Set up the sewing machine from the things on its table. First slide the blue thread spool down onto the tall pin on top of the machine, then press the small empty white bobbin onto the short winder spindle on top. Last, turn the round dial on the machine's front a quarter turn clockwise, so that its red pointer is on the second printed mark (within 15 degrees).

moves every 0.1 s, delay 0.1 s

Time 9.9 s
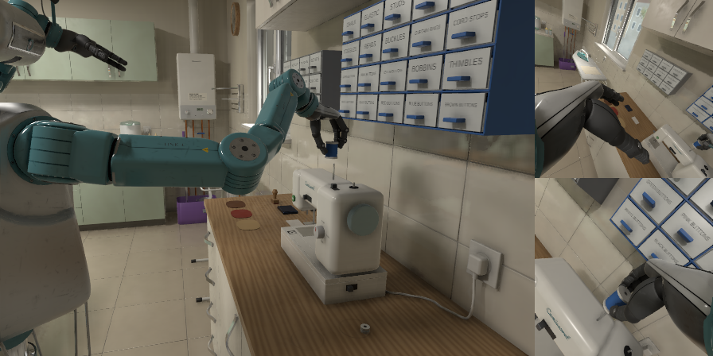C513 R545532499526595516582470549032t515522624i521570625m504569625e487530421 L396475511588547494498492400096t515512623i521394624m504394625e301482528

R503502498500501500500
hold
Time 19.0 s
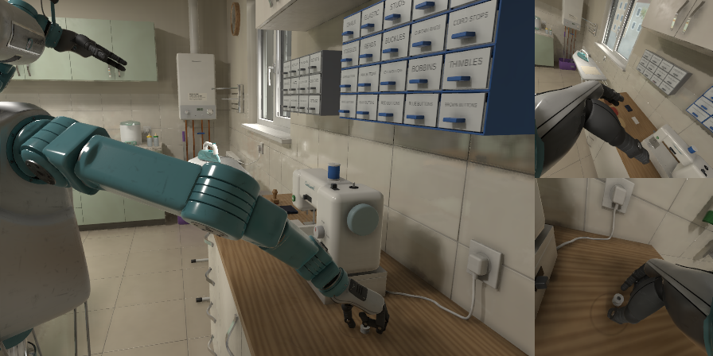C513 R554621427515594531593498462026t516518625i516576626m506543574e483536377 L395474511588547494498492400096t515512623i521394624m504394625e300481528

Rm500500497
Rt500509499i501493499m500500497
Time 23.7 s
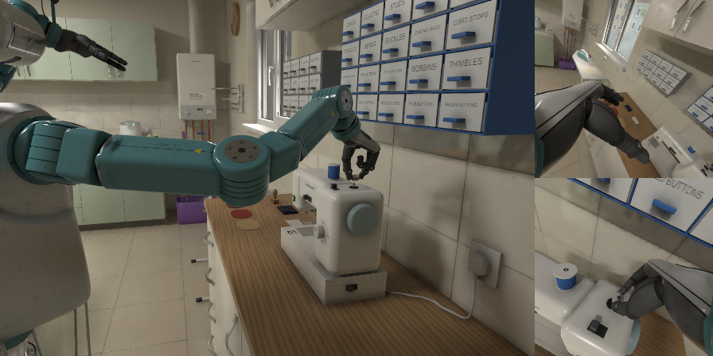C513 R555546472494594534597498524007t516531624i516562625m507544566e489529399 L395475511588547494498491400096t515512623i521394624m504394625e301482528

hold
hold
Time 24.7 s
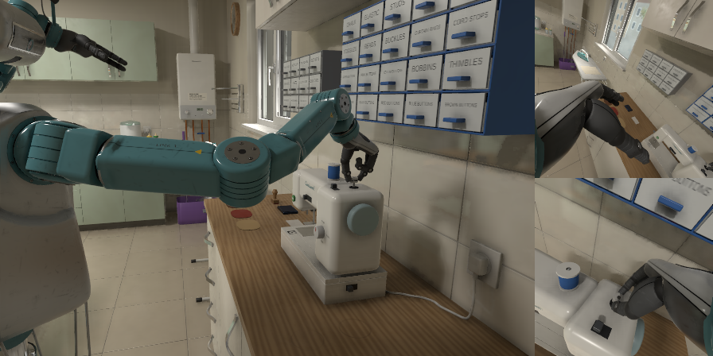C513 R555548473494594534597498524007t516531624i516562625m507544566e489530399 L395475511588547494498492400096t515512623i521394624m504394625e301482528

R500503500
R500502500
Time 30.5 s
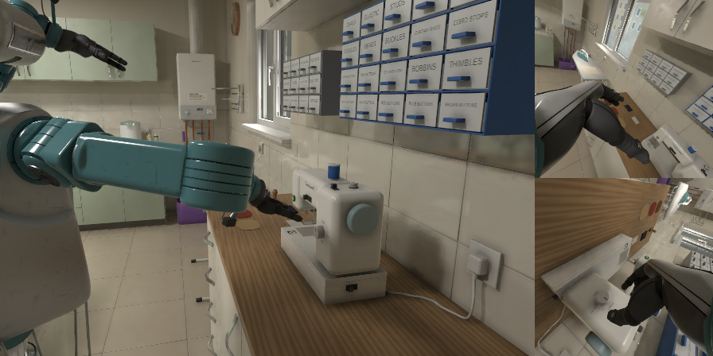C513 R517572464591541501488525596031t515515624i515578625m507544574e483526372 L395475511588547494498492400096t515512623i521394624m504394625e301482528

R502520500492491486500
R504519500492491486500
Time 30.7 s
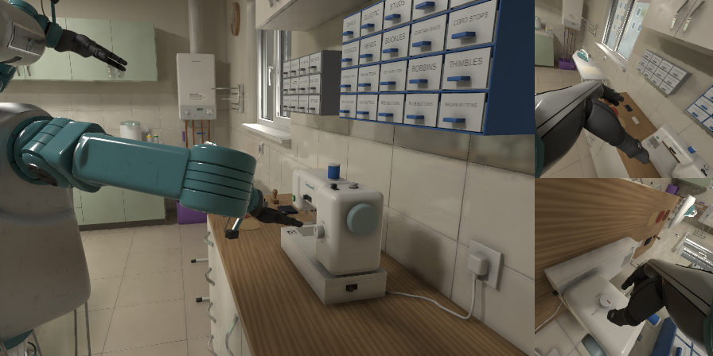C513 R517576465595532505485532593031t515515624i515578625m507544574e483528373 L395475511588547494498492400096t515512623i521394624m504394625e301482528

R506516500492491487500
R509512501492491487500
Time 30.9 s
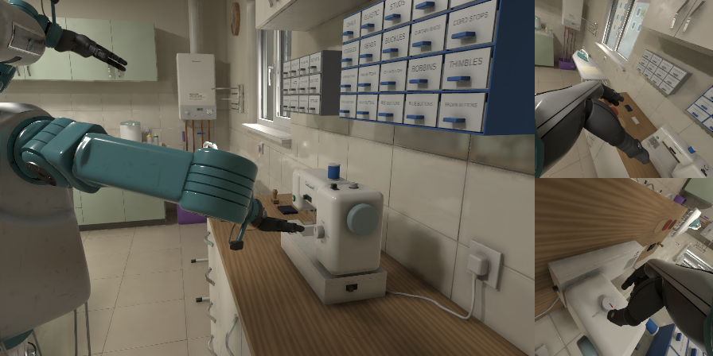C513 R518580465597522510482540590031t515515624i515578625m507544574e483530373 L395475511588547494498492400096t515512623i521394624m504394625e301482528

R512507502492491487500
R514504502493492488500
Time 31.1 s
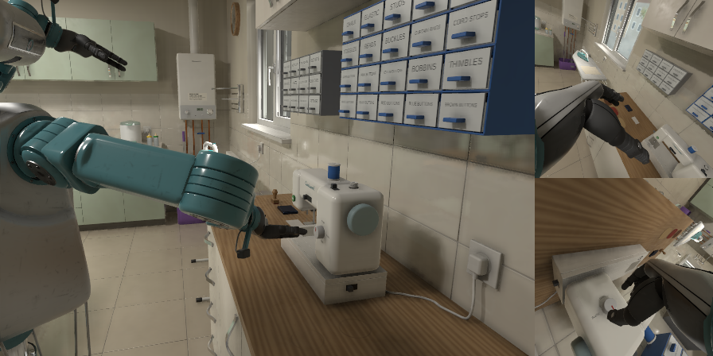C513 R520582465598513515480547586031t515515624i515578625m507544574e483531374 L395475511588547494498492400096t515512623i521394624m504394625e301482528

R512502502495494491500
R510501502496496493500
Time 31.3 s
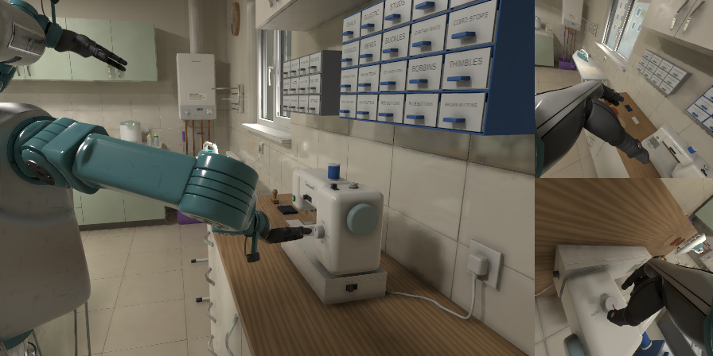C513 R523583466598505521480553582031t515515624i515578625m507544574e483532374 L395475511588547494498492400096t515512623i521394624m504394625e301482528

R511500503
R513500503
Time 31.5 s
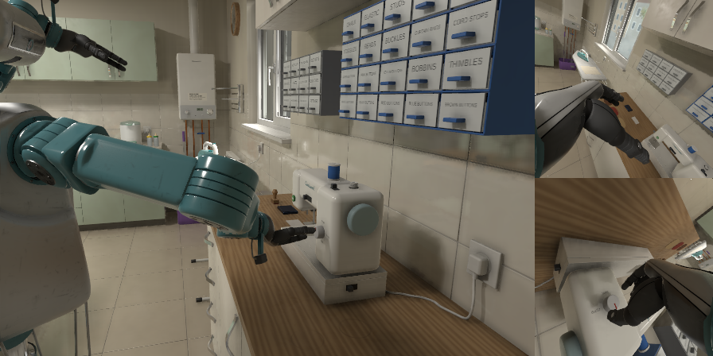C513 R525583466597501524480557580031t515515624i515578625m507544574e483532374 L395475511588547494498492400096t515512623i521394624m504394625e301482528

R514500503
R512500503
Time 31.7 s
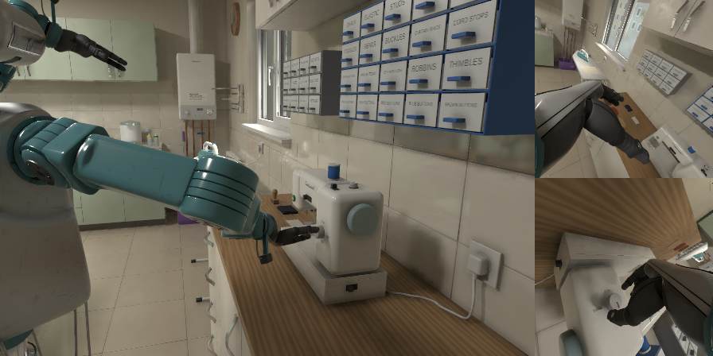C513 R528583467597500524480557579031t515515624i515578625m507544574e483533375 L395475511588547494498492400096t515512623i521394624m504394625e301482528

R507499502
R503500501
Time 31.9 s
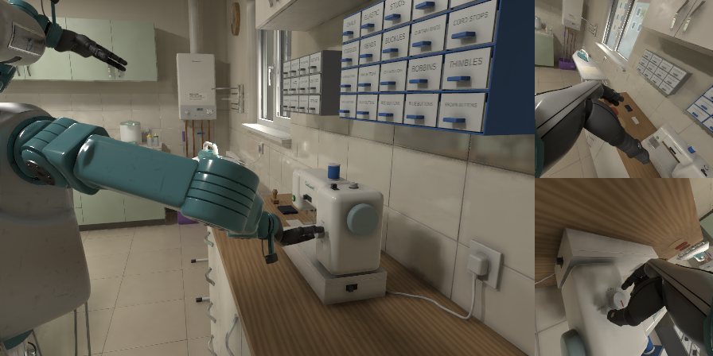C513 R530583468597500524481557580031t515515624i515578625m507544574e483533375 L395475511588547494498492400096t515512623i521394624m504394625e301482528

R501500500
hold
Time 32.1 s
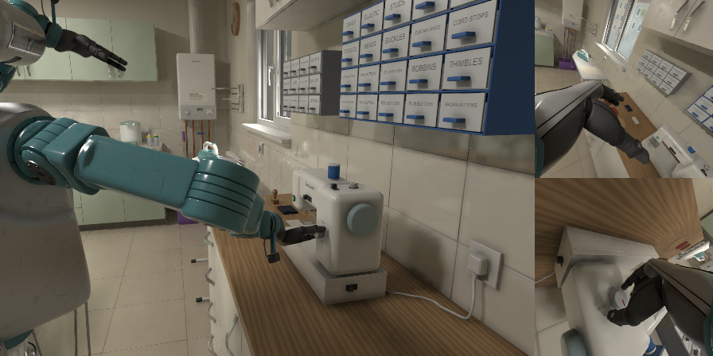C513 R531583468597500524480557580031t515515624i515578625m507544574e483533375 L395475511588547494498492400096t515512623i521394624m504394625e301482528

hold
Rt500505500i500495500
hold
Rt500505500i500495500
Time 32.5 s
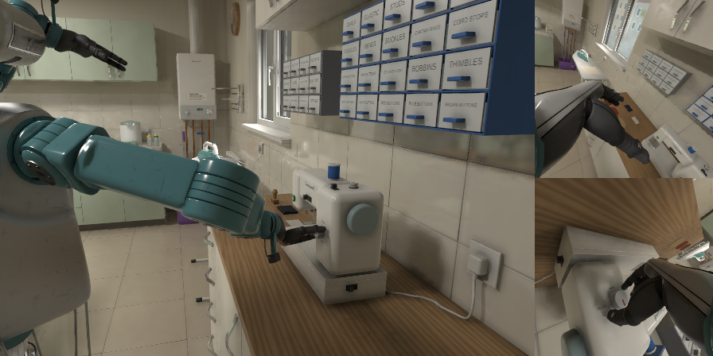C513 R531583468597500524480557580029t515516624i515577625m507544574e483533375 L395475511588547494498492400096t515512623i521394624m504394625e301482528

Rt500504500i500495500
Rt500504500
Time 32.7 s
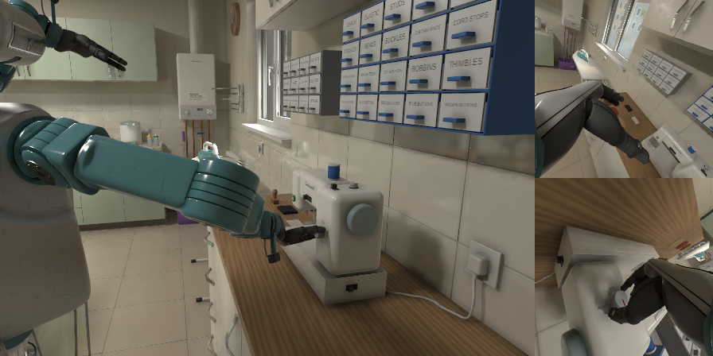C513 R531583468597500524480557580024t515519624i515573625m507544574e483533375 L395475511588547494498492400096t515512623i521394624m504394625e301482528

Rt500504500i500495500
Rt500504500i500495500
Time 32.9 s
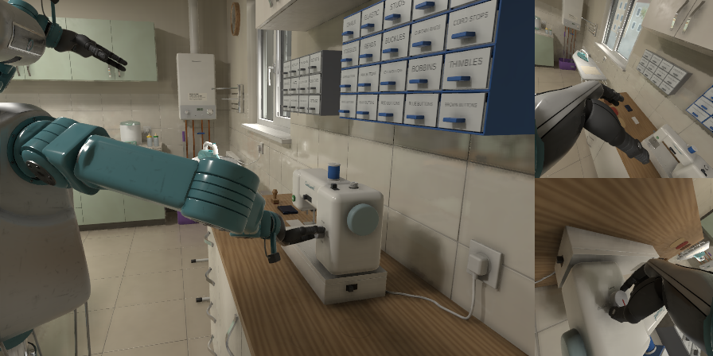C513 R531583468597500524480557580020t515522624i515571625m507544574e483533375 L395475511588547494498492400096t515512623i521394624m504394625e301482528

Rt500504500i500495500
Rt500500499i500499500
Rt500505499i500494499m500500499
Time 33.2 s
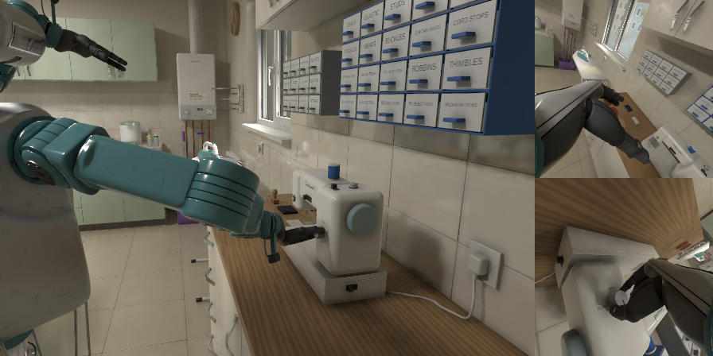C513 R531583468597500524480557580016t515525624i515568626m507544573e483533375 L395475511588547494498492400096t515512623i521394624m504394625e301482528

Rt501510498i502489497m500500497
Rt501513497i502487496
R500500500504500501500m500500497
R500500500511500503500t501513497i502487496m500500497
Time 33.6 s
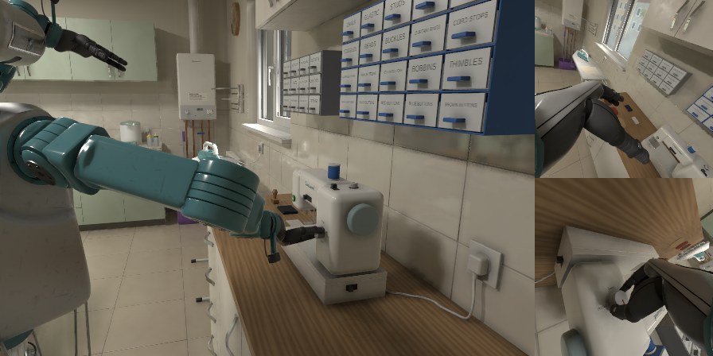C513 R531583468597500524480557580015t515525624i516567625m507544571e483533375 L395475511588547494498492400096t515512623i521394624m504394625e301482528

R500500499521500505500m500500497
R501500499532500508500i501487497m500500497
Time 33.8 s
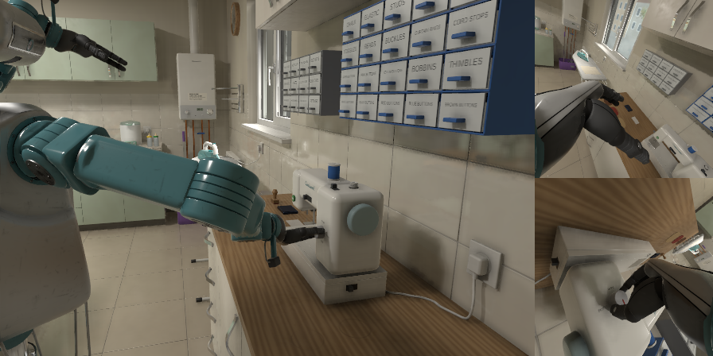C513 R531583468597500524479547586015t515526624i516567625m507544569e483534375 L395475511588547494498492400096t515512623i521394624m504394625e301482528

R501500500539500510500
R500500500544500511500m500500497
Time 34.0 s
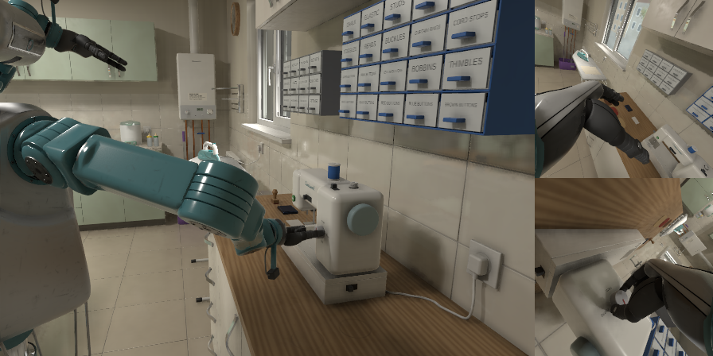C513 R531583468597500524477523595015t515526624i515568625m507544567e483535374 L395475511588547494498491400096t515512623i521394624m504394625e301482528

R500500500547500511500
R500500500549500512500m500500497
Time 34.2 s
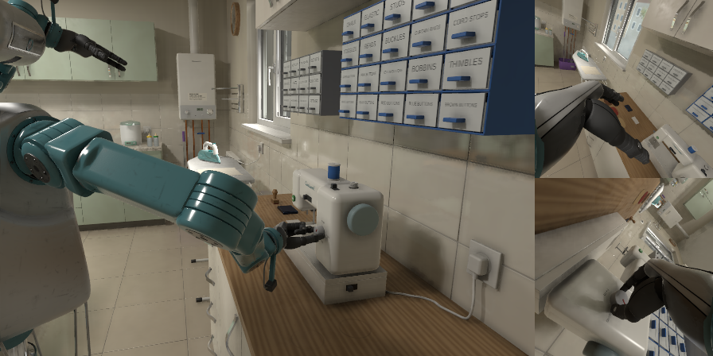C513 R531583468597500524477489597015t515526624i515568625m507544566e482539375 L395475511588547494498492400096t515512623i521394624m504394625e301482528

R500500499549500512500
R500500499544500511500e491535519
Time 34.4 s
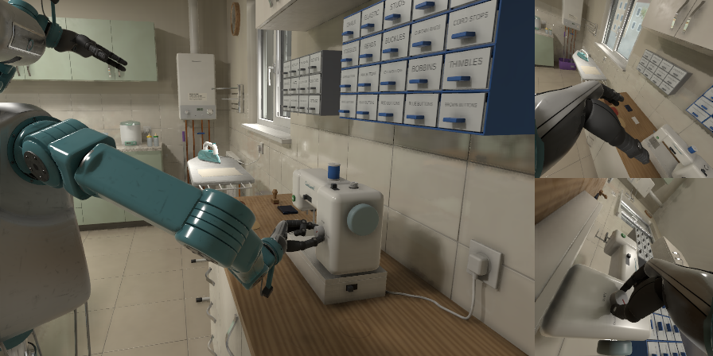C513 R531583468597501524479453586015t515526624i515568625m507544564e481546377 L395475511588547494498491400096t515512623i521394624m504394625e301482528

R500500499535500509500i502486496m500501499
R500500499524500506500
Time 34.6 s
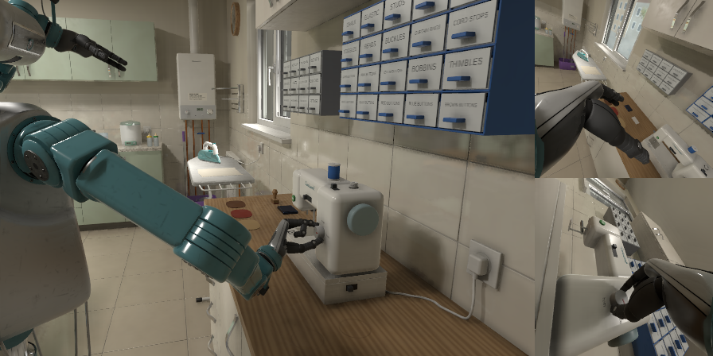C513 R531583468597501525483428567015t515526624i515568626m507544563e479554381 L395474511588547494498491400096t515512623i521394624m504394625e301482528

R500501499514501503500
R500501499506501501500
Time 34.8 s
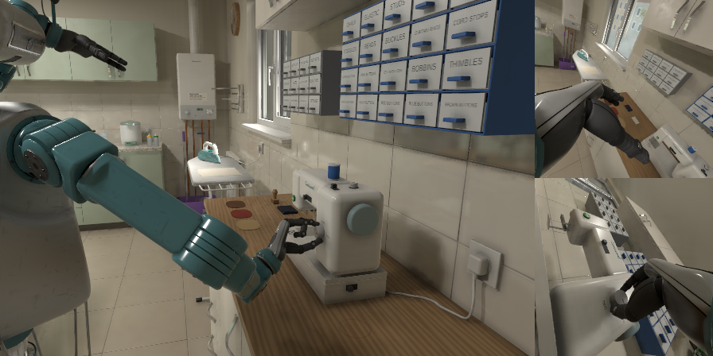C513 R531583468597500525486418555015t516526624i515568625m507545563e478558384 L395475511588547494498491400096t515512623i521394624m504394625e300481528

hold
hold
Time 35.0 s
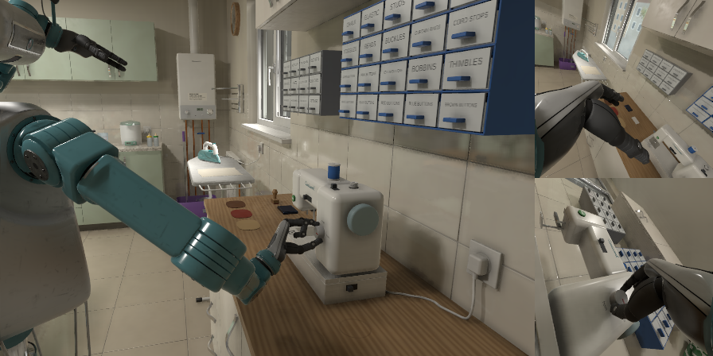C513 R531583468597499524486416553015t516526624i515568625m507545563e477560385 L395475511588547494498491400096t515512623i521394624m504394625e300481528

Rt500507499i501491498
R499500499t500502500i500498500
R498500499t500499500i500501500
R497500498t500499500i500501500
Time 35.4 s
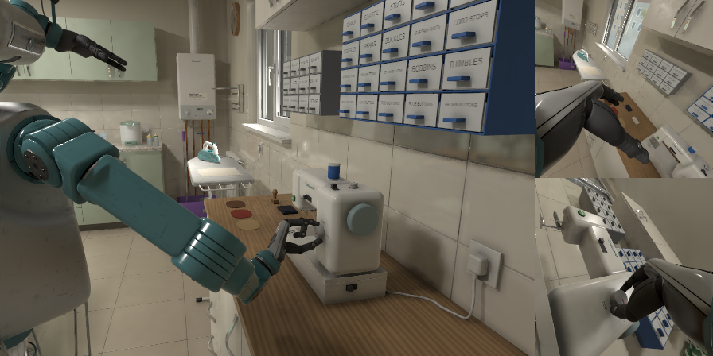C513 R531583468597500524486416553016t516526624i515569626m507545563e477560385 L395475511588547494498491400096t515512623i521394624m504394625e300481528

R490500497t500498500i500501500
R482499496t500497500i500502500
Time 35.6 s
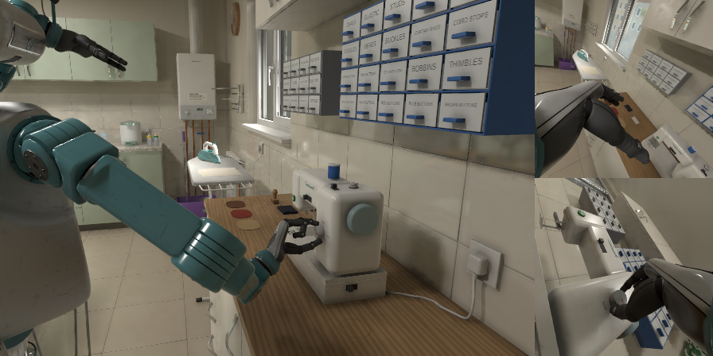C513 R530583468597500524487416553017t516525624i515570626m507545563e477560385 L396475511588547494498492400096t515512623i521394624m504394625e300481528

R474496493t500493500i500507500m500499503
R468492492t500488500i500511500m500499507
